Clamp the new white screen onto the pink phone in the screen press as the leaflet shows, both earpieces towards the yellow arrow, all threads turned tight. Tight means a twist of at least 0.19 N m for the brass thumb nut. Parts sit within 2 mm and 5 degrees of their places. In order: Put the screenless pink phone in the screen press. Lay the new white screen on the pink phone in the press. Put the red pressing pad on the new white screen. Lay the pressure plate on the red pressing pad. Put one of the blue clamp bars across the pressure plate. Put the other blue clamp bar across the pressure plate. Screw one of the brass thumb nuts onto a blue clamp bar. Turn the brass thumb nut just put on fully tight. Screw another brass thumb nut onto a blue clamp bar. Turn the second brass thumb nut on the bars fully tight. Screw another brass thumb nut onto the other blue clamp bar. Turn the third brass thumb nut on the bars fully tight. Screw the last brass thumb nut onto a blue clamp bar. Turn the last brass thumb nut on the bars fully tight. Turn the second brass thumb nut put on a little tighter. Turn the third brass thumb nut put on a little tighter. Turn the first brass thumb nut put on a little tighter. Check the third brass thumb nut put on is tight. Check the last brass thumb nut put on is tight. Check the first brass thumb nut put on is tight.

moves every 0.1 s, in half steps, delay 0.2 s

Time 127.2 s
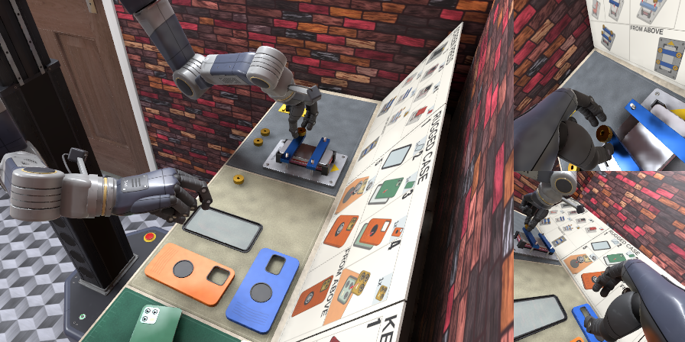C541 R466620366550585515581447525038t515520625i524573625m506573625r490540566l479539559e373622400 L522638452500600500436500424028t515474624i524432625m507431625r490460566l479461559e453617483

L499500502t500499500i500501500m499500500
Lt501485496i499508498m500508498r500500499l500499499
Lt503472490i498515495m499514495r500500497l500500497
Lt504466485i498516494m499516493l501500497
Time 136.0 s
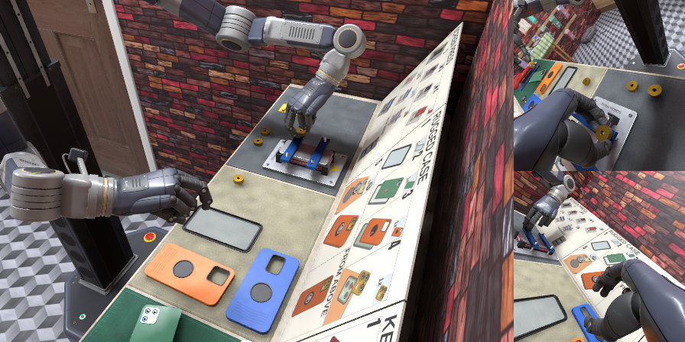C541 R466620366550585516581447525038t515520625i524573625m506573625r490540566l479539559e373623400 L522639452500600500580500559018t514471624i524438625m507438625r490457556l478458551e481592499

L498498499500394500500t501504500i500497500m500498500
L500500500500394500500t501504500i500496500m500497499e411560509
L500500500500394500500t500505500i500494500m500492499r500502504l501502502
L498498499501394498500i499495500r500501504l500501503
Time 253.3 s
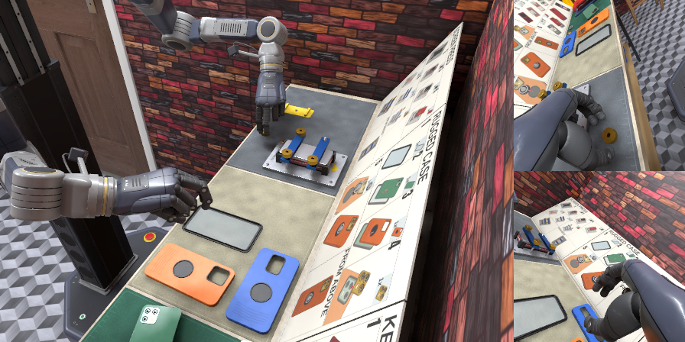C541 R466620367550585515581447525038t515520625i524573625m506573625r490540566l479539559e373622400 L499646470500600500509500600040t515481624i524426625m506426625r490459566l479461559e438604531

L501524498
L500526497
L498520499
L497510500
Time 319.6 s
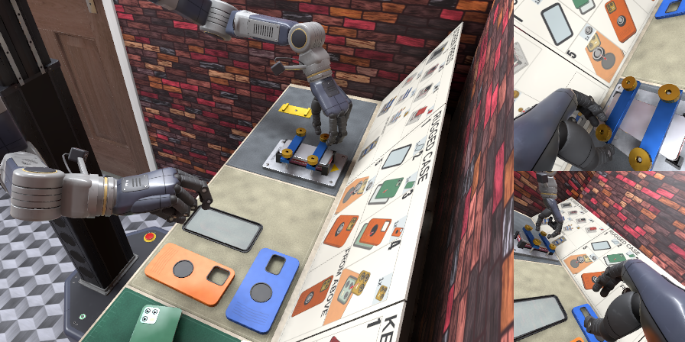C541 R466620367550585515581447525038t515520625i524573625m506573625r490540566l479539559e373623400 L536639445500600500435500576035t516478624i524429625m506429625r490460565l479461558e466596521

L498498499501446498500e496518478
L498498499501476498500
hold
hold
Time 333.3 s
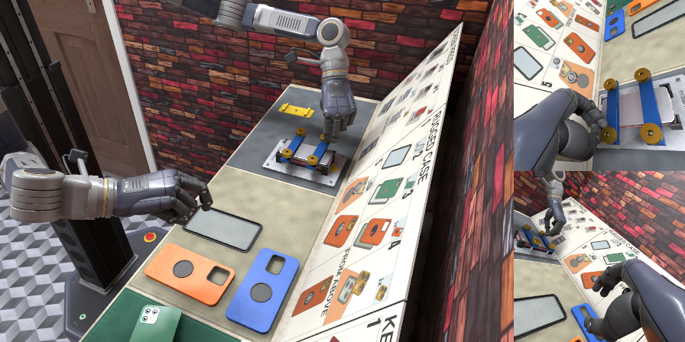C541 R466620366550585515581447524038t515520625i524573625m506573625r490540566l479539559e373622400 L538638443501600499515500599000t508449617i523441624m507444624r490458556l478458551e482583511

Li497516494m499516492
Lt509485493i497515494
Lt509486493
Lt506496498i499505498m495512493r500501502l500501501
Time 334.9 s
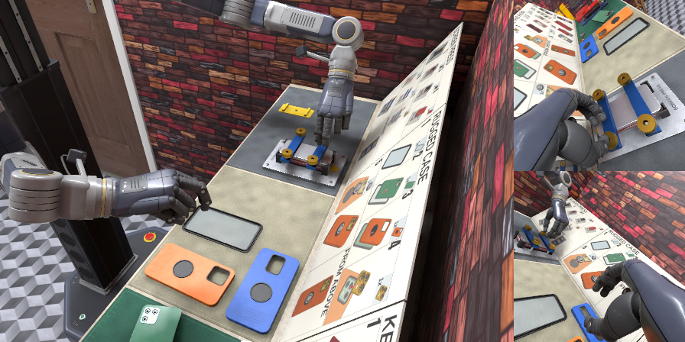C541 R466620366551585516581447524038t515520625i524573625m506573625r490540566l479539559e373622400 L536637442500600498531501595024t515468622i524428625m506428626r490460566l479461559e484581509

L496498502502494501500t498487500
L497510498502462501500t497480500
L497520498500426500500t498483499e453536550
L497512500501410498500t499491499
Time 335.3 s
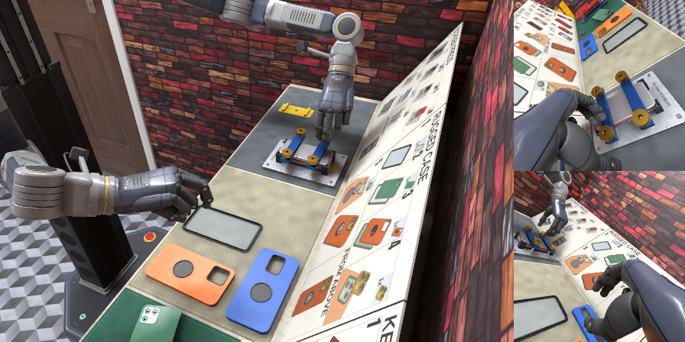C541 R466620367550585515581447525038t515520625i524573625m506573625r490540566l479539559e373622400 L536636446500600500525500597048t516491625i524428625m506429626r490460566l479461559e481583512

L496502502500408500500
L496498499498410499500t500498500e451538524
L497498498500412500500e458544505
L498498496500412500500
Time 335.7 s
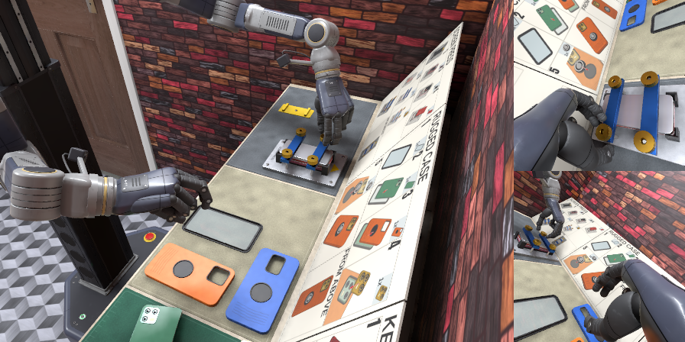C541 R466620367550585515581447525038t515520625i524573625m506573625r490540566l479539559e373622400 L536639446499600501468499595035t515479624i524428625m506429626r490460566l479461559e473589521

L500498497500412500500
L498500499501410498500
L497500500501408498500
L499500502502408501500e514522439
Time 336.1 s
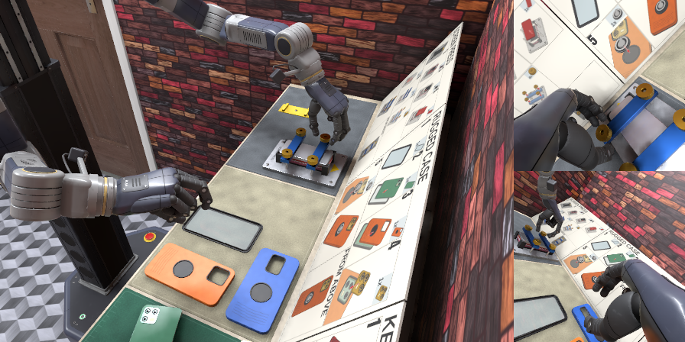C541 R466620366550585515581447525038t515520625i524573625m506573625r490540566l479539559e373623400 L536639445499600500412500548034t515478624i524428625m506429626r490460566l479461559e464600517

L499500502502410501500
L497500500503438500500
L496500499503474500500
hold
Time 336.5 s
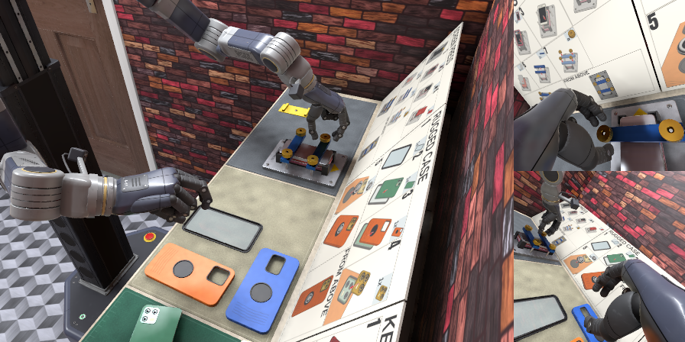C541 R466620366550585515581447525038t515520625i524573625m506573625r490540566l479539559e373622400 L536638445500600499401500485034t515478624i524428625m506429626r490460566l479461559e467604505

hold
hold
hold
Lt500495500i500505500m500506500
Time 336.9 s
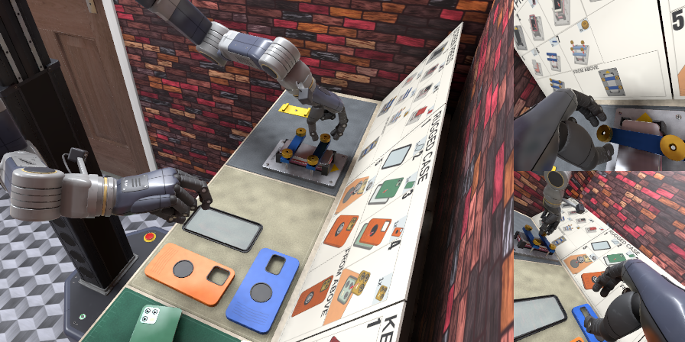C541 R466620367550585515581447525038t515520625i524573625m506573625r490540566l479539559e373622400 L536638445500600500402500479034t515478624i524428625m506429626r490460566l479461559e467604505

hold
Li500505500m500506500
Lt500496500i500505500m500506500
Lt500496500i500505500m500506500
Lt500496500i500505500m500506500
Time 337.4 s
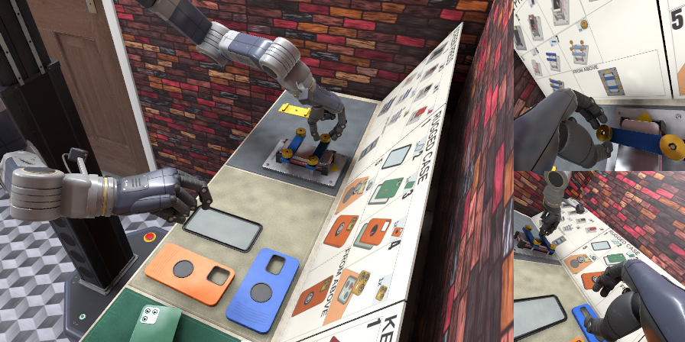C541 R466620366550585515581447525038t515520625i524573625m506573625r490540566l479539559e373622400 L536639445500600500402500479025t515473624i524433625m506434626r490460566l479461559e468604505

Lt500497499i499502499m500503498
Lt501484495i498508497m500508496r500499498l500499499
Lt503471489i498513495m499514493r500500497l500500497
Lt504466486i498517494m499517492l501500497
L497498500500514500500r500500497l501499497
L500498500500550500500t504469487m499517492r500500497l501499498e489494541
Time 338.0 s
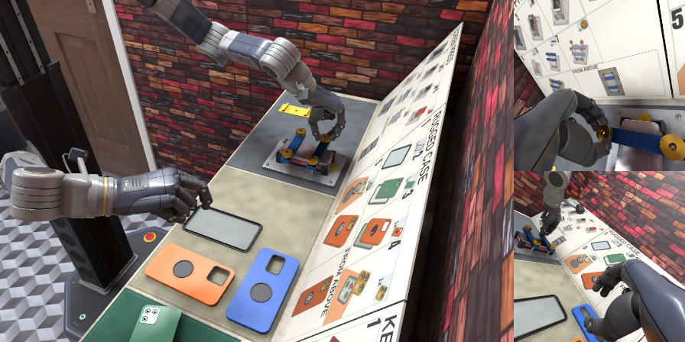C541 R466620366550585515581447525038t515520625i524573625m506573625r490540566l479539559e373622400 L536639445500600500402500479017t515470624i524437625m506438625r490460563l479461557e468604505

L498500499500580500500t502476491i497512496m499513494l500500498
L498498499500592500500t500473489i497514495m500513494r500500497l500500498e488476562
L497498498500594500500t497470488i497517494m501513494l500500498
L495498497499594502500t494468486i497519493m501514493r500499497l500499498
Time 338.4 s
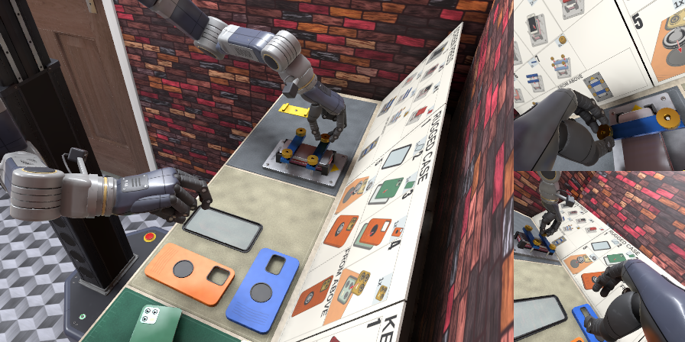C541 R466620367550585515581447525038t515520625i524573625m506573625r490540566l479539559e373623400 L536639446500600501404499529015t523469624i524436625m505441625r490460560l479460554e465601515

L493498493499592502500t493468486m500512494l500499498
L492498490497592500500i495522492
L488496489497592500500t501469486i495526491m500508497r500499499l500499499
L482498490500594503500t509478491i495526490m500508497l500499499
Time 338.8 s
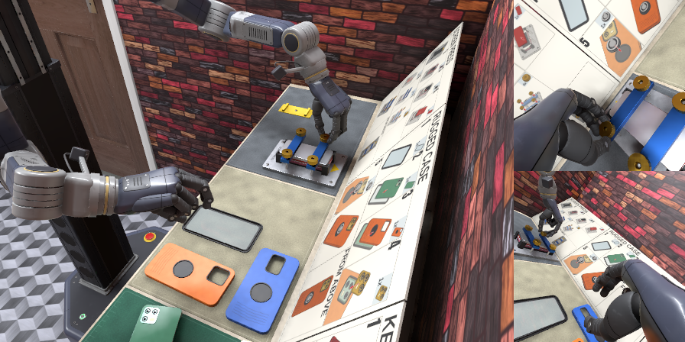C541 R466620367550585515581447525038t515520625i524573625m506573625r490540566l479539559e373622400 L538639446500600501444500583003t508460621i525435626m505450621r490459557l479459552e469592522

L480500493500596503500t510480491i498522492r499499499
L482504502500596503500i497520493m499513494r499499499
L482504505500584503500t510483492i500520493m498513493e553464442
L484502509502548504500t510483492m497515492r500499499
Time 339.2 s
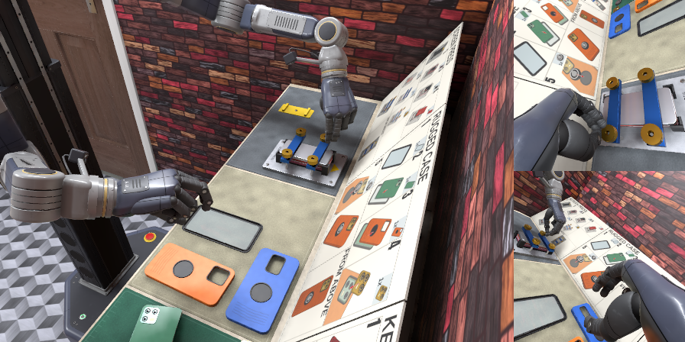C541 R466620366550585515581447524038t515520625i524573625m506573625r490540566l479539559e373622400 L538638444502600499510501599000t508450618i523440625m508446625r490458557l478458551e480586513

Li497520492m497516491
L488504514503504502500m500517490
Lt509484492m496519490
L491506516
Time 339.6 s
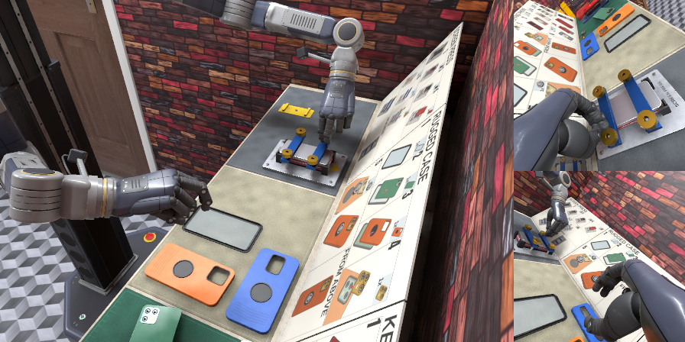C541 R466620366550585516581447524038t515520625i524573625m506573625r490540566l479539559e373622400 L537638443501600498531501595000t509448618i523444625m508444626r490457556l478458551e483583509

Li497518492
Lt510483491m498520489
Lt509485493i499517493m498519490
Lt508498499i503509496m499509494r500501502l500501501
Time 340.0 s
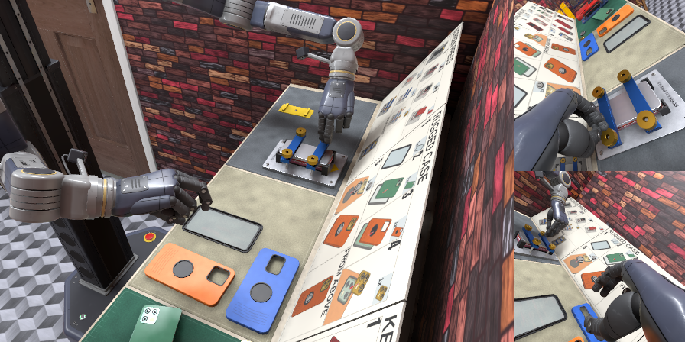C541 R466620366550585516581447524038t515520625i524573625m506573625r490540566l479539559e373622400 L536638443501600498531501595000t509448618i518445625m507444627r490457556l478458551e483583509

L499508516t505518505i504494500m500494498r500502507l501502505
Lt503529506i502482502m501485499r500502506
Lt503528506i502482502m500487500l501502507
Lt502527505i502481502m500490501r500500502
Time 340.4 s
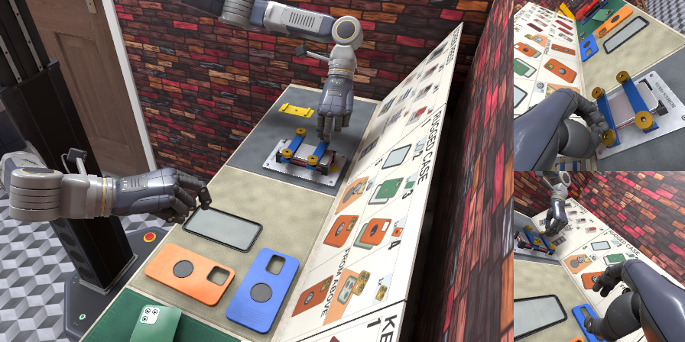C541 R466620366551585516581447525038t515520625i524573625m506573625r490540566l479539559e373622400 L536637444501600498531501595000t513453619i522445624m506442625r490459560l478460554e483582509

Lt503529505i501493500m500496500r500500502
Lt503531505i500499500r500500502
Lt503533504r500500502
Lt503535504i500502500r500500502
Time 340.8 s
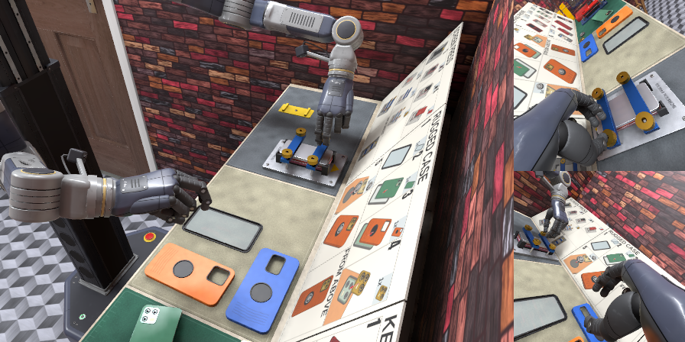C541 R466620366551585516581447524038t515520625i524573625m506573625r490540566l479539559e373622400 L536637443501600498531501595020t514463620i524426626m506429626r490460564l479461559e483582509

L499510516t504537504
L499498519t504538503
L500492522t504538503
L497496515t502518500
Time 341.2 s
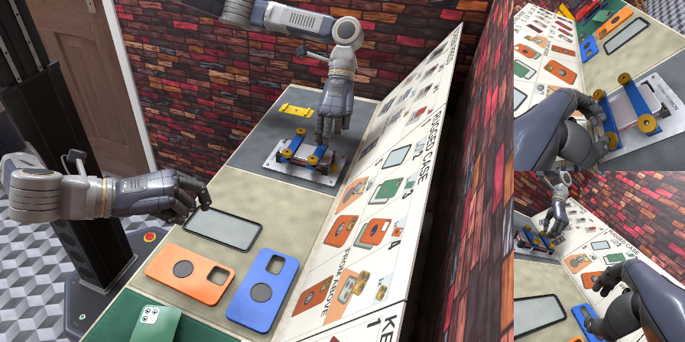C541 R466620366551585516581447524038t515520625i524573625m506573625r490540566l479539559e373622400 L536636443501600499531500595037t516480624i524428626m506428625r490460566l479461559e484582509

L496500502502488501500t498487501
L497512498502454501500t497478500
L497518498502422501500t497481500e451536549
L496512499500410500500e446532553
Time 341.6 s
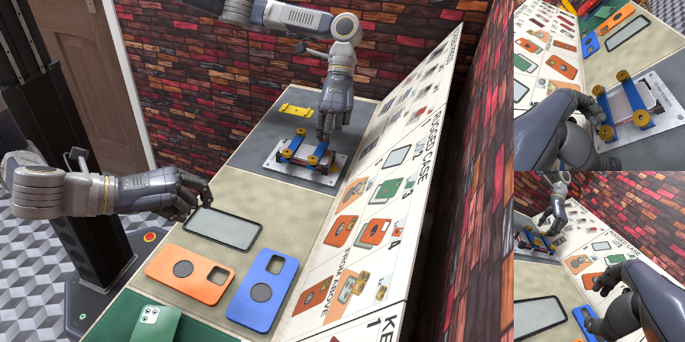C541 R466620367550585515581447525038t515520625i524573625m506573625r490540566l479539559e373622400 L537637446500600500523500597050t517493625i524428626m506428625r490460566l479461559e483582511

L497502500500408500500t499496500
L496498499500410500500e455536522
L497498498498412499500e458548500
L498498496498410499500
